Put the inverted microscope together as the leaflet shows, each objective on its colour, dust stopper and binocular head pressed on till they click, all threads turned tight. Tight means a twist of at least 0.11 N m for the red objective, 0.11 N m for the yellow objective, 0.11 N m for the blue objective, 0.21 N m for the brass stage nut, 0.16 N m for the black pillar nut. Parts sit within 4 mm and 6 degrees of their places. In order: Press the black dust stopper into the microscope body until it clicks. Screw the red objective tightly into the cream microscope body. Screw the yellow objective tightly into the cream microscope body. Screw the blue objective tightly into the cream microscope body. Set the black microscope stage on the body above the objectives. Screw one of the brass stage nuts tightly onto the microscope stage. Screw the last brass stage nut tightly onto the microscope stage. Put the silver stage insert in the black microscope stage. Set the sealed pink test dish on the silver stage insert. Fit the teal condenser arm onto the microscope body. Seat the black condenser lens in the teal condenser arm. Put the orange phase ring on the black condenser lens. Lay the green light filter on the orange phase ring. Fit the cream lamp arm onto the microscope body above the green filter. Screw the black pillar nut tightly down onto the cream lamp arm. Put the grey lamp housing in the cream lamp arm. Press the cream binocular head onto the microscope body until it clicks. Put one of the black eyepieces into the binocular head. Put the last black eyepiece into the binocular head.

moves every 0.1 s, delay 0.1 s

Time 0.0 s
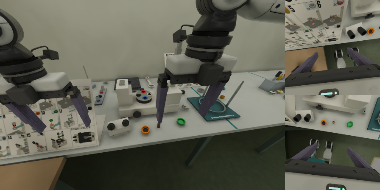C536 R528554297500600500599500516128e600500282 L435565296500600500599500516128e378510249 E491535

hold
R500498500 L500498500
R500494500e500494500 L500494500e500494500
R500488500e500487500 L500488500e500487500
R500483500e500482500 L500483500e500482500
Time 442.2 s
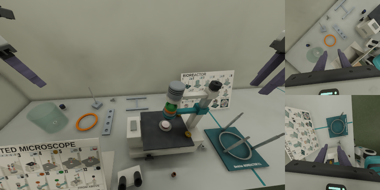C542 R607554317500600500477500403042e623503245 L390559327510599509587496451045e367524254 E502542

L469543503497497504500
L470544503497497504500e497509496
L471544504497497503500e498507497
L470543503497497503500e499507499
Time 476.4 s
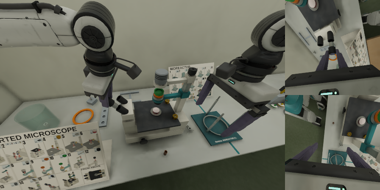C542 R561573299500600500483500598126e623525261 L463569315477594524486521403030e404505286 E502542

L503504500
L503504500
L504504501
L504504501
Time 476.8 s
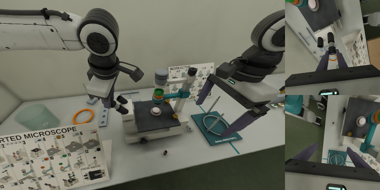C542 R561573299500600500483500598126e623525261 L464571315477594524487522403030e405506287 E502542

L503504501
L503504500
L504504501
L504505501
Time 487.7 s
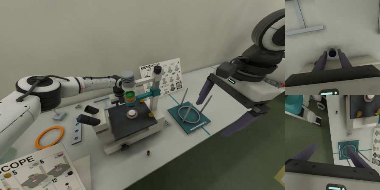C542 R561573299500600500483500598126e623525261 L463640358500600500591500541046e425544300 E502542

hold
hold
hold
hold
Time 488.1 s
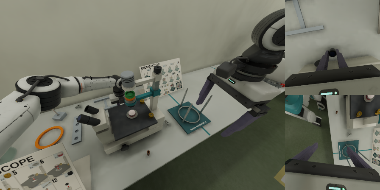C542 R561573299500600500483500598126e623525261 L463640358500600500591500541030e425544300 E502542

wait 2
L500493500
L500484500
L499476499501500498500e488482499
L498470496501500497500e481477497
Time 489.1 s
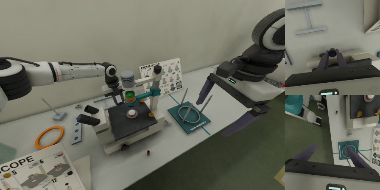C542 R561573299500600500483500598126e623525261 L462617355508600505591491541030e412530297 E502542

L494452492502500493500
L495452492502500493500
L495452492503500493500
L495452491503500493500
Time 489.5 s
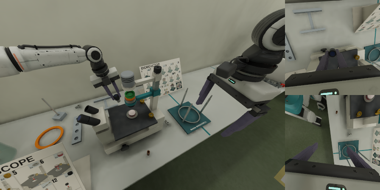C542 R561573299500600500483500598126e623525261 L459592351520597510589477540030e397519287 E502542

L492453488503500493500e478485480
L489456485503500493500e475488476
L484461479503501492500e470495471
L479468473503501492500e466501465
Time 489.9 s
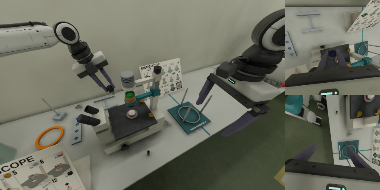C542 R561573299500600500483500598126e623525261 L455575345530594515586467539030e388515280 E502542

L475476468503500492500e464508459
L473484465503500492500e465513455
L472492464503500492500
L471497463502500493500
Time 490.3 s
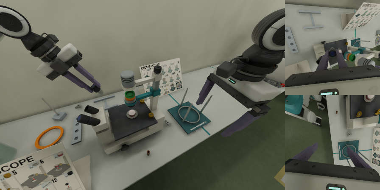C542 R561573299500600500483500598126e623525261 L443565331541589520581454536030e372518261 E502542

L471500463502500494500
L473500465502501494500
L479502472501501495500
L487506481500500497500
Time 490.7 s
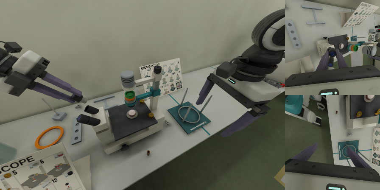C542 R561573299500600500483500598126e623525261 L431565315550583524576444533030e362530239 E502542

L496509491500500498500
L502510498
L503508501
hold
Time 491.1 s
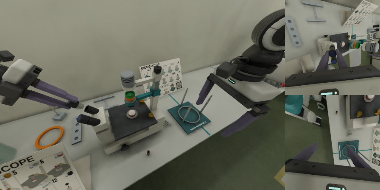C542 R561573299500600500483500598126e623525261 L430568312552582524575442533030e360534232 E502542

L500500500
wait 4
L501501500
L502502501
L503503501
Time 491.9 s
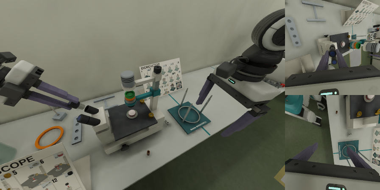C542 R561573299500600500483500598126e623525261 L430569312552582524575442533030e361534232 E502542

L503504501
L503504501
L503504501
L503504501
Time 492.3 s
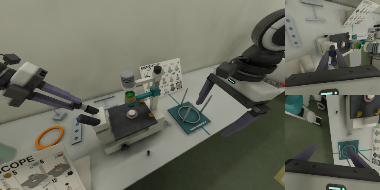C542 R561573299500600500483500598126e623525261 L432571312552582524575442533030e361534233 E502542

L502504501
L502504501
L503504501
L503503501
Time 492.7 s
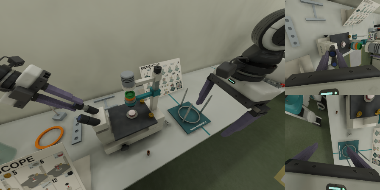C542 R561573299500600500483500598126e623525261 L433573313552582524575442533030e361534233 E502542

L502503501
L503504501
L503504501
L503504501
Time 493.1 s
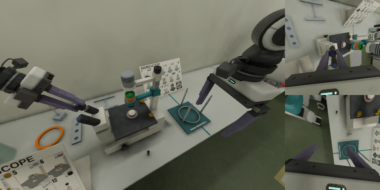C542 R561573299500600500483500598126e623525261 L434574313552582524575443533030e361534234 E502542

L503504501
L502504501
L502503501
L503504502
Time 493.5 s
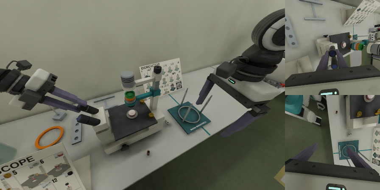C542 R561573299500600500483500598126e623525261 L435576314552582524575442533030e361534234 E502542

L503504502
L502504501
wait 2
L500500501
hold
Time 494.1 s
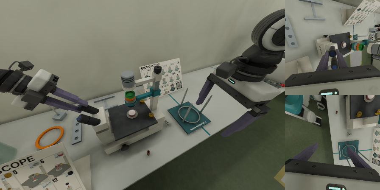C542 R561573299500600500483500598126e623525261 L435577314552582524575443533030e361534235 E502542

hold
hold
L500500500
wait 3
L500500500500500500511
hold
hold
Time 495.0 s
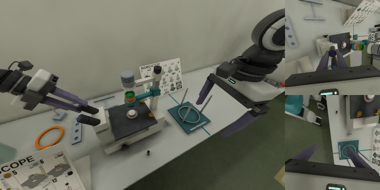C542 R561573299500600500483500598126e623525261 L435576314552582524575442533030e361534235 E502542

hold
hold
hold
L495493498
L491484495
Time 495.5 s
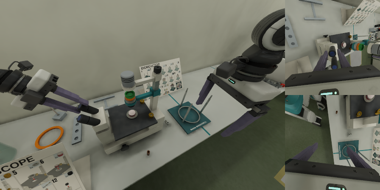C542 R561573299500600500483500598126e623525261 L435576314552582524575442533041e361534235 E502542

L491475491
L494468488
L497461486
L498459485
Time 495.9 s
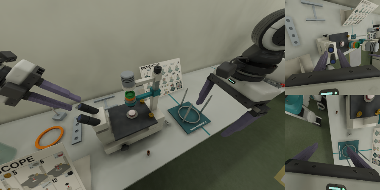C542 R561573299500600500483500598126e623525261 L432566310552582524575442533041e361534232 E502542

L499467488500500500500
L500478492
L500489496
hold
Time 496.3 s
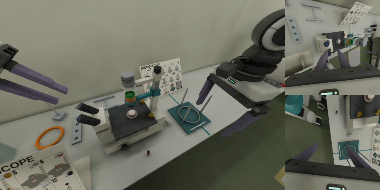C542 R561573299500600500483500598126e623525261 L431551305552582525575442533041e361532233 E502542

L500500500
hold
hold
hold
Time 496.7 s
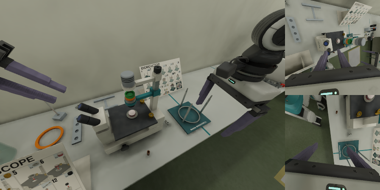C542 R561573299500600500483500598126e623525261 L431550305552582524575442533041e361532233 E502542

hold
hold
hold
hold
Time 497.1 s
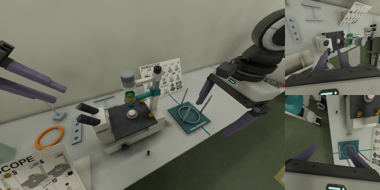C542 R561573299500600500483500598126e623525261 L431551305552582524575442533041e361532233 E502542

done
